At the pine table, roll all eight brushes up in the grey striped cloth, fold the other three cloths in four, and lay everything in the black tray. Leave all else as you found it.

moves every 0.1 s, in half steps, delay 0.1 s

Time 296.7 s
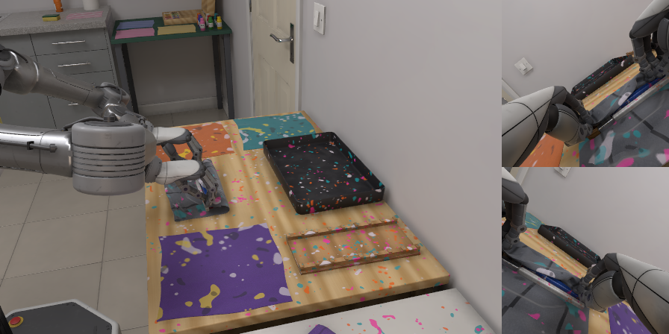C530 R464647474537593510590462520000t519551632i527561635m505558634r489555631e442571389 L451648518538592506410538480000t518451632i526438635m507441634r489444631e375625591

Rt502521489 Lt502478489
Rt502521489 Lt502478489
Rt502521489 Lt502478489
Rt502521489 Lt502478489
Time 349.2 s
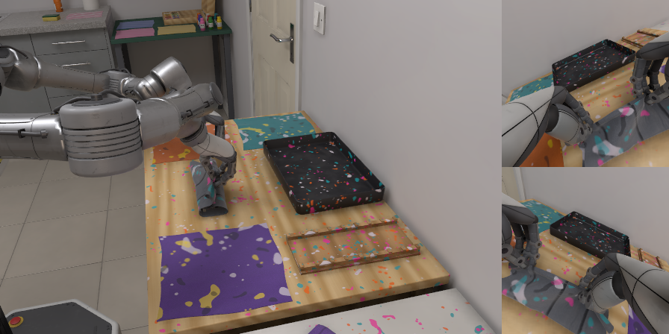C530 R470639486480596518596516521000t518549632i527561635m506559634r489554632e442562388 L463639521489596475404483478000t518451632i524439636m506442634r489446631e385613591

R523500503500500506500t502522489 L523500503500500506500t502478489
R523502503498500507500t502522489 L520500503500500506500t502478489
R520504503498500507500t502522489 L518502505500500506500t502478489
R517504503500500506500t502522489 L518504505497500506500t502478489
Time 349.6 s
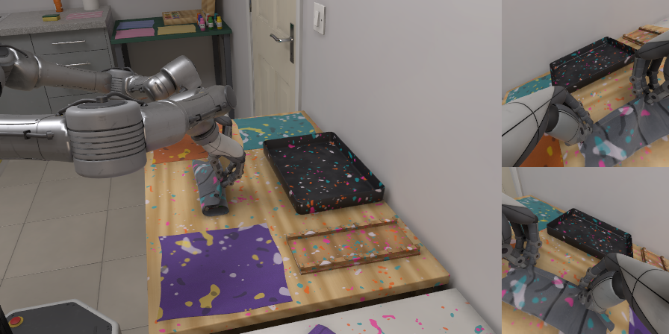C530 R474640487475595517595521521000t518549632i527561635m506559634r489554632e443564390 L468639522484595474405479479000t518451632i524439636m506442634r489446631e388611589

R517504503500500506500t502522489 L518506505498500507500t502478489
R517504503498500507500t502522489 L517506503498500507500t502478489
R514504503t502522489 L514504503500500506500t502478489
R510502502498502504500t502522489 L510504502500500503500t502478489
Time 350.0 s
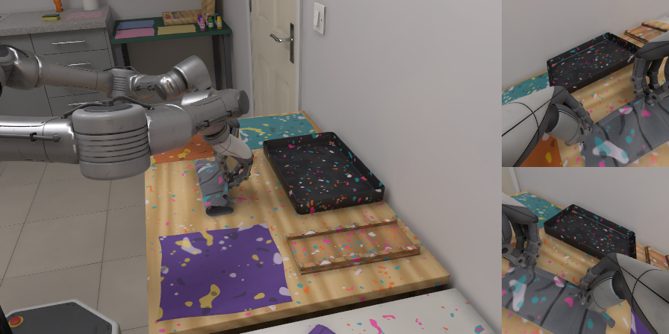C530 R478641488470594516594526521000t518549632i527561635m506559634r489554632e443566392 L472641523479594473406473479000t518451632i524439636m506442634r489446631e390610587

Rt502522489 Lt502478489
R500498500500500500500t502522489 Lt502478489
Rt502522489 Lt502478489
Rt502522489 Lt502478489
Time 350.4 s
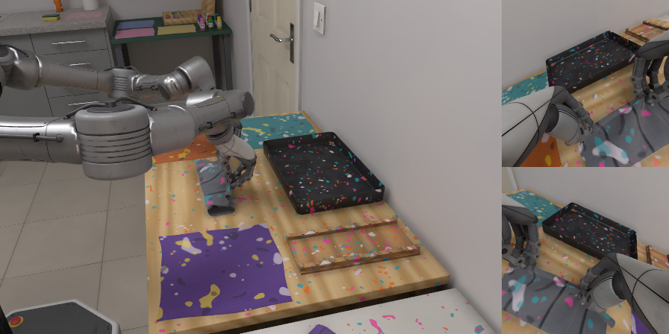C530 R479641488469594516594528520000t518549632i527561635m506559634r489554632e444567394 L472641523479594473406473479000t518451632i524439636m506442634r489446631e391610586

Rt502522489 Lt502478489
Rt502522489 L500498500t502478489
R500498500t502522489 L501498501t502478489
R506498500t502522489 L507498502t502478489
R513500502501500499500t502522489 L513500502499500499500t502478489
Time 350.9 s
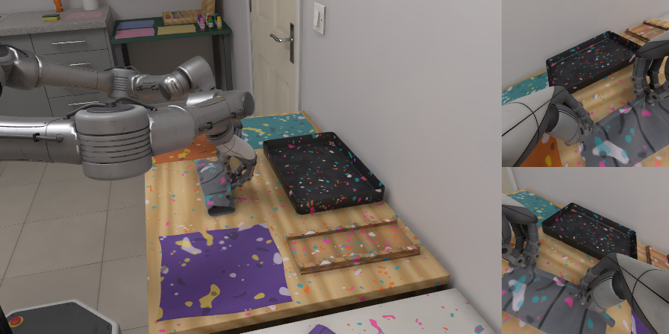C530 R480641488469594516594527520000t518549632i527561635m506559634r489554632e444567394 L473641523479594473406473479000t518451632i524439636m506442634r489446631e391610586

R517502503502500496500t502522489 L518500505500500497500t502478489
R520502503t502522489 L520502506502498496500t502478489
R520500503500500494500t502522489 L518502505500498494500t502478489
R518502505502500493500t502522489 L517502503502500493500t502478489
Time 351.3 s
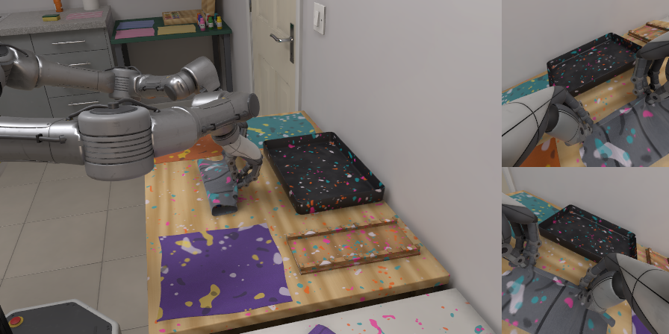C530 R484642489471594517594526521000t518549632i527561635m506559634r489554632e444568395 L477642524481594473406474479000t518451632i525439636m506442634r489446631e392609585

R515502505503500492500t502522489 L515502505502500490500t502478489
R514504503503500489500t502522489 L515504505503500489500t502478489
R513506502502500487500t502522489 L514506503503500489500t502478489
R510506502503500489500t502522489 L510506502502500490500t502478489
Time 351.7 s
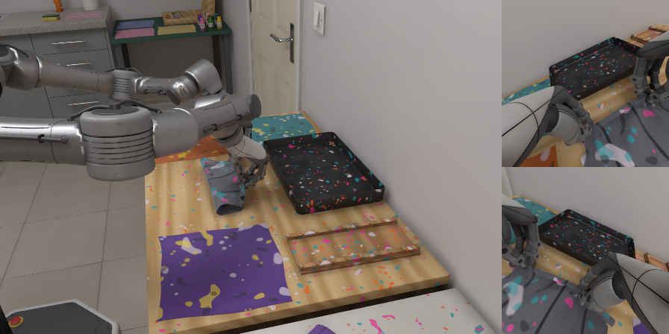C530 R488643490477596518596519521000t518549632i527561635m506559634r489554632e444569396 L481643525487596474404481479000t518451632i524439636m506442634r489446631e392610584

R507502502503500492500t502522489 L507504502500500492500t502478489
R503500500t502522489 Lt502478489
Rt502522489 Lt502478489
Rt502522489 Lt502478489
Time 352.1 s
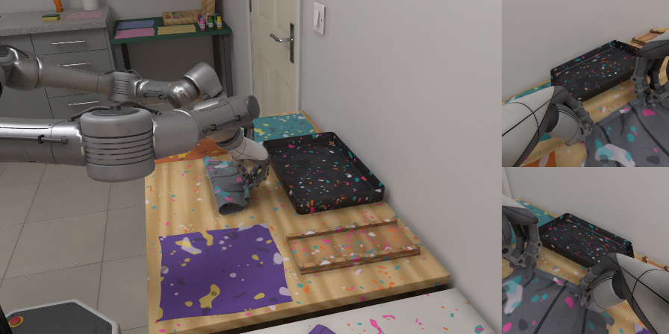C530 R490644491482596519597514522000t518549632i527561635m506559634r489554632e444569396 L483644525491596475403485479000t518451632i524439636m506442634r489446631e392612584

Rt502522489 Lt502478489
Rt502522489 Lt502478489
Rt502522489 Lt502478489
Rt502522489 Lt502478489
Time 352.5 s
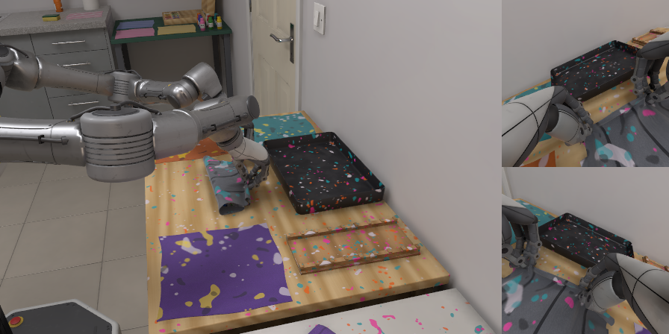C530 R490644491482596519597514522000t518549632i527561635m506559634r489554632e444569396 L483644525491596475403485479000t518451632i524439636m506442634r489446631e392612584

Rt502522489 Lt502478489
Rt502522489 Lt502478489
Rt502522489 Lt502478489
R497500500499500501500t502522489 L497500500t502478489
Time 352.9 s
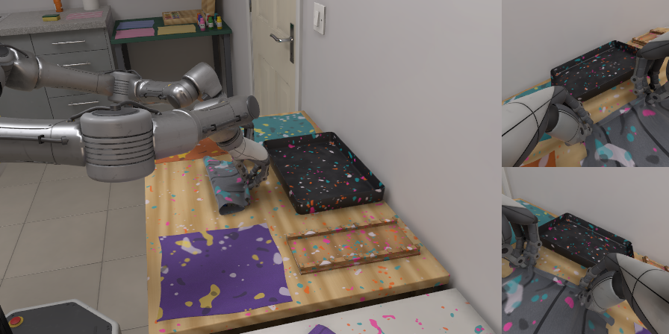C530 R490644491482596519597514522000t518549632i527561635m506559634r489554632e444569396 L483644525491596475403485479000t518451632i524439636m506442634r489446631e392612584

R497502500t502522489 L497504500500500503500t502478489
R497508500498500504500t502522489 L497508500500500506500t502478489
R499512499497500508500t502522489 L497510497498500507500t502478489
R499514499498500510500t502522489 L497512497498500507500t502478489
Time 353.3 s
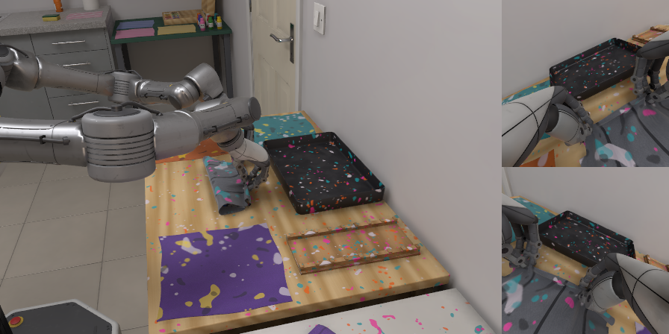C530 R489646491479596518596517521000t518549632i527561635m506559634r489554632e444570396 L483646525489596474404483479000t518451632i524439636m506442634r489446631e392612584

R497512500498500510500t502522489 L497514500498500510500t502478489
R494510500498500507500t502522489 L496510501t502478489
R497506500498500504500t502522489 L496506498500500506500t502478489
R497504500t502522489 L497504500t502478489
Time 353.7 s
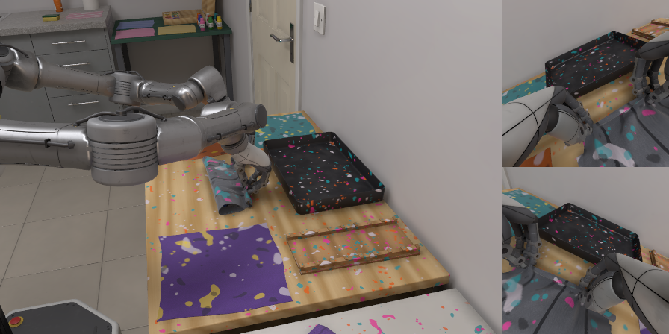C530 R489648490473595517595523521000t518549632i527561635m506559634r489554632e445572398 L482648525483595473405477479000t518451632i524439636m506442634r489446631e393612583

R499500499499500501500t502522489 Lt502478489
Rt502522489 Lt502478489
Rt502522489 Lt502478489
R497498500t502522489 Lt502478489
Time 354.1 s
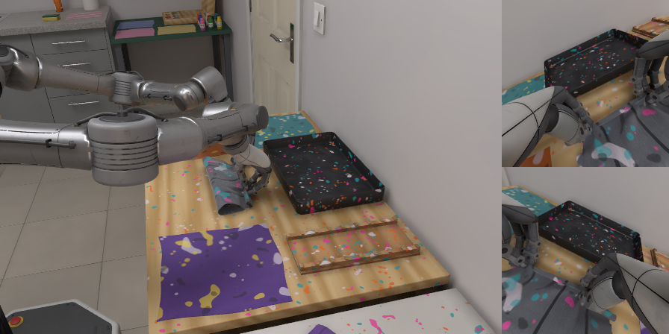C530 R489649490472595516595524521000t518549632i527561635m506559634r489554632e445573399 L482649525482595473405476479000t518451632i524439636m506442634r489446631e393612582

Rt501518492i495486495m500494498r500501500 Lt501482491i498517493m500504498r500499500
R500498500t500506498i496492497m500497499r500504500 Lt500494497i499510496m501502499r500497500
R503496500501500499500t498492502i498501500m500504501r500508500 L500496500t498508501i500500499m501495501r500492500
R503496500i499499500m500501501r500505500 L503496500499500499500t498508502i499501499m501498501r500495500
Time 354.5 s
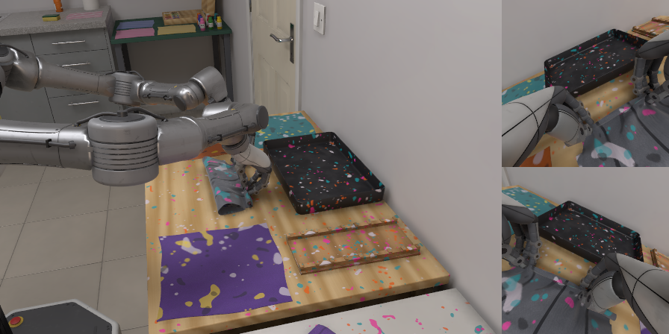C530 R489649491472595516595524521000t518548632i525561636m506559635r489557631e445573399 L482649525482595473405476479000t518451632i526439636m506442634r489444631e393612582

R503496500503500497500t498488502i499502500m500505501r500506500 L504496502500500497500t498512503i499497500m500494502r500493500
R503496500t499494501i500501500m500501500r500501500 L504496502t499507502i500498501m500498501r500497500
R503496500502500496500t499495501i500504500m500504500r500504500 L504496502500498497500t499506500i500495500m500495500r500495500
R501496501t500501500i500501500m500501500r500501500 L503494500500498497500t500501500i500499500m500500499r500499500
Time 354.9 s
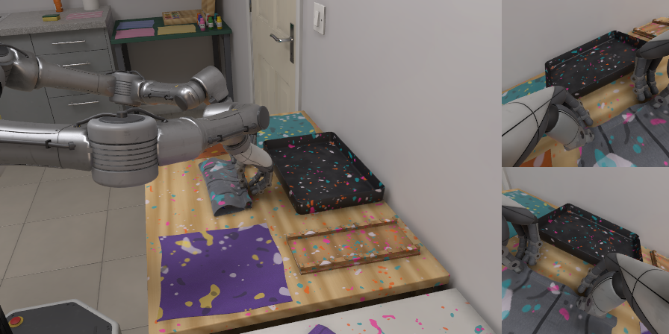C530 R491648491474595518595522521008t516538634i525562636m506562635r489563631e445573399 L484648525483595473405477479009t516462635i525437636m506437636r489437631e393612582

R500492500502500496500t500497500i500504500m500504500r500504500 L500492500502500496500t500502500i500497500m500497500r500497500
R500488500502500496500t500501500i500501500m501500500r500500499 L500488500502502496500t500501500i500499500m500499500r500499500
R500484497500500494500t499497500i500503500m500503500r500503500 L499486501503500494500t499504500i500496500m500495500r500496500
R499480496499500493500t500500499i500499500m500499500r500501500 L499480501502500493500t500501500i500499500m500499500r499500500
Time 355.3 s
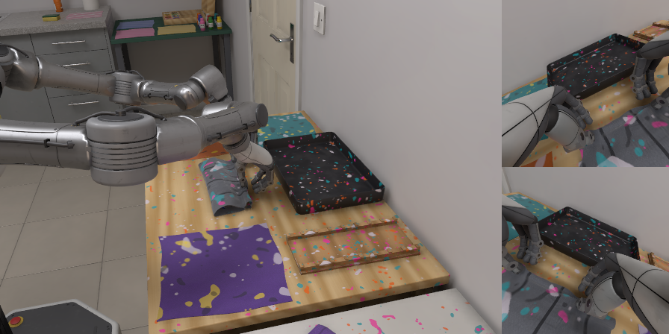C530 R491647491477595518596519522012t516537635i525565636m507565635r489565631e444572398 L484647526486596474404480478013t516464634i525435635m507435635r489434631e393612582

R499476496499500493500t499496500i500503500m500504500r500504500 L497476503502500493500t500503500i500497500m500497500r500497500e501488507
R499474496499500493500t500499500i500500499m500500499r500499500 L497474503504500493500t500500499i500499500m500500501r500499500
R497470489499500490500t499497500i500504500m500504500r500503500 L494470503506500492500t499504500i500496500m500496500r500496500
R495464480499500487500t500499500i500501500m500501500r500500501 L490464507507500490500t500501500i500499500m500499500r500499500
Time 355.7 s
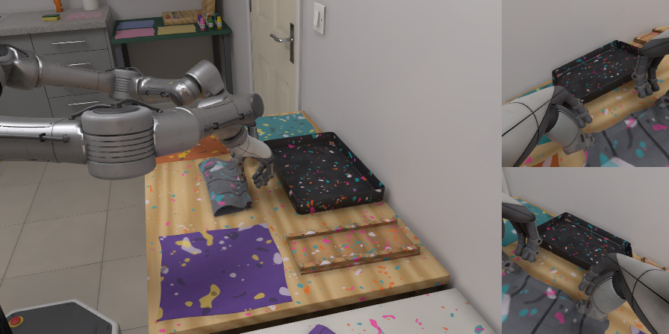C530 R492642490482597518597514521016t516534634i525566635m507567635r489567631e444569397 L484642526491597477404486478018t516467634i525432635m507432636r489431631e393610584

R492456472496498484500t499496500i500504501m500504501r500504500 L486456511510502487500t499504500i500497500m500496500r500496500
R491454464495498483500t500499500i500501500m500501500r500501500 L484454512512502486500t500501500i500499500m500499500r500499500
R492458466495500486500t499496500i500504500m500504500r500504500 L484460510509500489500t499504500i500496500m500496500r500496500
R495470474496500490500t499494500i500506500m500506500r500506500 L489470508506500492500t499505500i500494500m500495500r500494500
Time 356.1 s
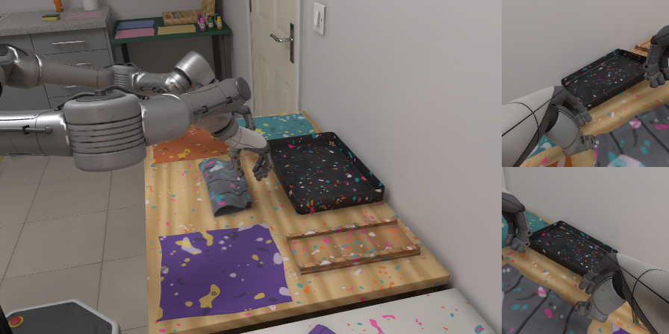C530 R491634484493599515598503522022t515532634i525570636m507570635r489570631e442561390 L482634529500599484403496478025t515470634i525429635m507429635r489428631e391607587

R497482486497500494500t499493500i500507500m500507500r500507500 L493482504504500496500t499505500m500495500r500495500
hold
hold
R496500498
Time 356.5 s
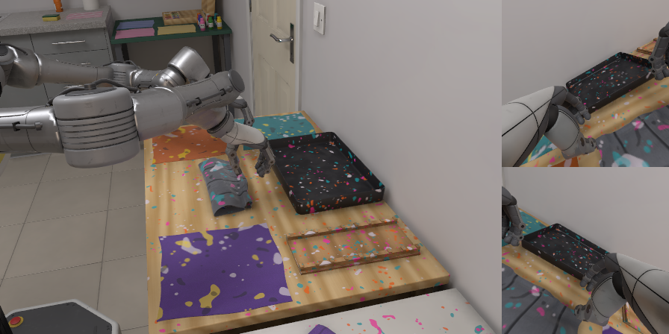C530 R491631481497599514598500522036t514525634i525576636m507577635r489577631e441558387 L481631530503599486403500478035t514475634i525423635m507424635r489423631e391606589

hold
hold
R496498501t500497500i500503500m500503500r500503500 L496498498t500503500i500497500m500497500r500497500
R493500501t500501500i500499500m500499500r500500499 L493500496t500501500i500501500m500499500r500499500
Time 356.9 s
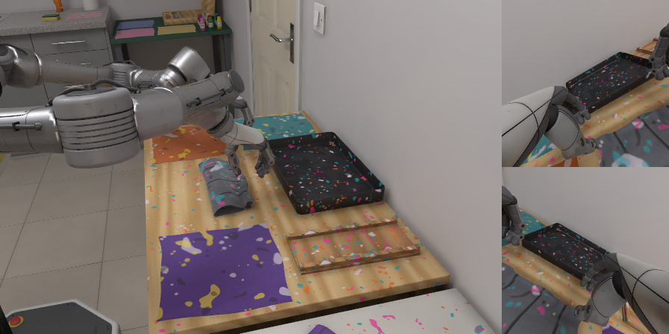C530 R491631481497599514598500522036t514525634i525577636m507577635r489577631e441558387 L481631530503599486403499478035t514475634i525423635m507423635r489423631e391606589

R489502500t500497500i500503500m500503500r500503500 L489502491500500497500t499503500i500497500m500497500r500497500
R483504497501500499500t500500499i500500499m500499500r500501500 L485502487t500501500i500499500m499500500r500499500
R479504498t499496500i500504500m500504500r500504500 L481504483499502499500t499504500i500496500m500496500r500496500
R475506497t500499500i500501500m500501500r500501500 L476506478499502499500t500501500i500499500m500500499r501500500
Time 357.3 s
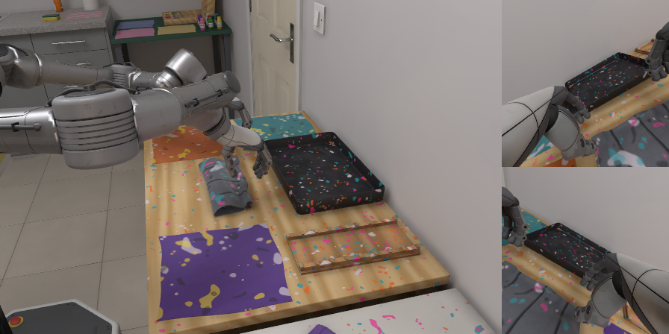C530 R489632480497599514598499522040t514523634i525579635m507579635r489580631e441558386 L479631528504599486403501478040t514478634i525421635m506421635r489420631e390607589

R473508498501500499500t499496500i500504500m500504500r500503500 L475508477t500503500i500497500m500497500r500497500
R472508499t500499500i500501500m500501500r500500501 L475510477499500499500t500500499i500499500m500499500r500500499
R473510498t499496500i500504500m500504500r500504500e500498500 L475510477t499503500i500497500m500496500r500496500
R473510498t500499500i500501500m500501500r500501500 L474512478499500499500t500501500i500499500m500499500r500499500
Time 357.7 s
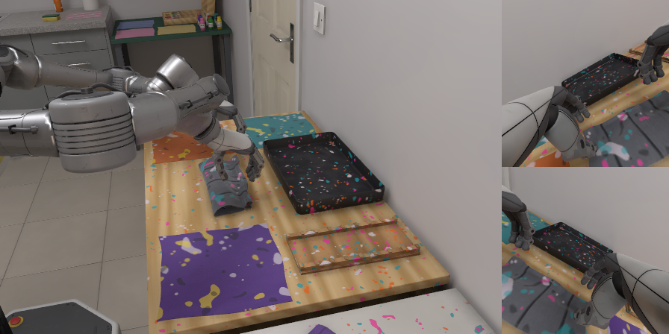C530 R483634480498599515598499522046t514520634i525582635m507582635r489582632e441559385 L474634523505599485402502478045t514480634i525418635m506418635r489418631e389610588

R473510498t499496500i500504500m500504500r500504500 L475510480t499504500i500497500m500497500r500496500
R476512498t500499500i500501500m499500500r500501500 L479512481t500501500i500499500m500499500r500499500
R480512497501500499500t499496500i500503500m500503500r500504500 L482512484t499504500i500496500m500496500r500496500
R482514498t500499500i500500501m500501500r500501500 L483514488t500501500i500499500m500499500r500500501
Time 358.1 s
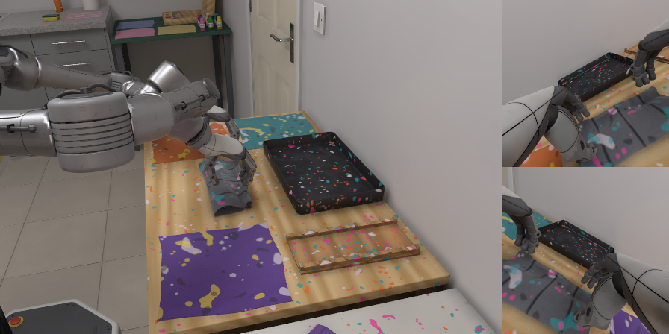C530 R479636480498599515598498522052t513517634i525585635m506585635r488585632e440558384 L470636519506599485402502478050t513483634i525416635m506416635r489415631e388613587

R483516497t499497500i500503500m500504500r500503500 L483516488t499503500i500496500m500497500r500497500
R484518498t500500499i500501500m500501500r501500500 L485516490t500501500i500499500m500499500r499500500e497508497
R487518498t499497500i500504500m500503500r500503500 L487518490t499504500i500496500m500496500r500496500e497508500
R489518500t499494500i500506500m500506500r500506500 L490518493t499506500i500494500m500494500r500494500
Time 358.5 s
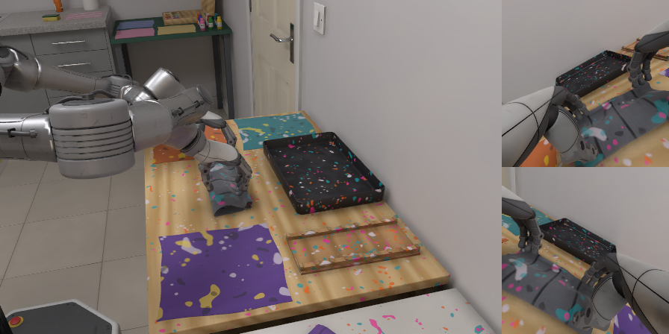C530 R476640479499599516598498522056t513515634i525587636m506587635r489587631e440561384 L467640516505599485402502478056t513485634i525413635m506413635r488413631e387616587

R493520498t498491500i500509500m500509500r500510500 L493520496t499509500i500491500m500491500r500490500
R496520498t498490500i500510500m500510500r500510500 L496520498t498511500i500490500m500490500r500489500
R496522498m500507500r500507500 L497522500t498509500i500491500m500491500r500491500
R497522500 L497522500
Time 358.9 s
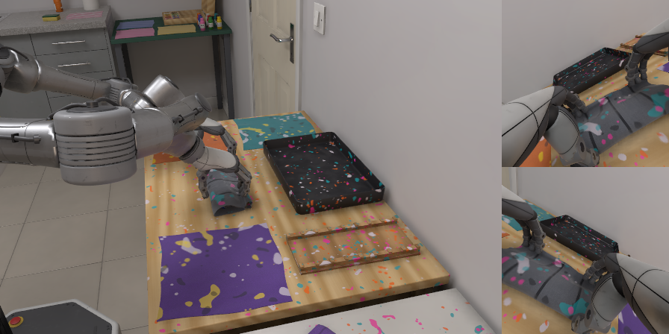C530 R475645479498599516598498522079t511504634i525599636m506598636r489599632e441564384 L466645516505599485402502478080t511497634i525401636m506401635r488400632e385619586

R497518500 L497518500
R497512500 L497514500
R497506500
L499502501
